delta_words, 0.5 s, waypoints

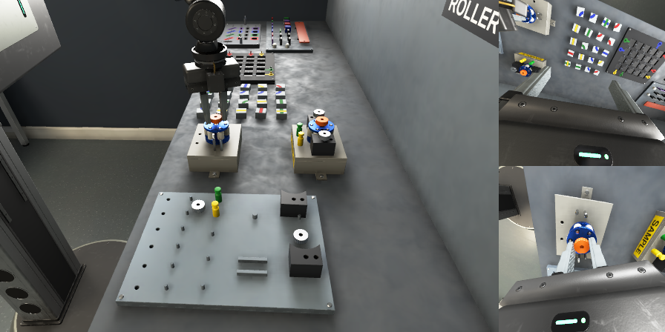R -82 355 639, 0 100 0, 95 0 31, 26. L -14 117 875, 0 100 0, -3 0 100, 110. Base. Camera 449, -1 62 79, 100 2 0

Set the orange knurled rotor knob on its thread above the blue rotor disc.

R down 1 cw 71 close 26 L right 0 B500500500
